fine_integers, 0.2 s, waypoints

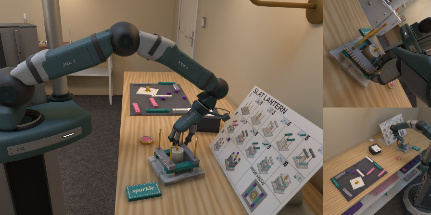R 305 454 66, -16 5 -99, -26 -97 0, 17, tips 16 30 124, 22 61 126, 5 61 125. Base. Camera 839 -145 545, -68 62 -39, 66 75 5
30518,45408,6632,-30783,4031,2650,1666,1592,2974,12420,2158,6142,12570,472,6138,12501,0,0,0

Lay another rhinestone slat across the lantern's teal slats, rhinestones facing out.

30517,45420,6237,-30774,4028,2644,204,1724,4871,11820,2073,5039,12220,482,5458,12219,12,0,-2
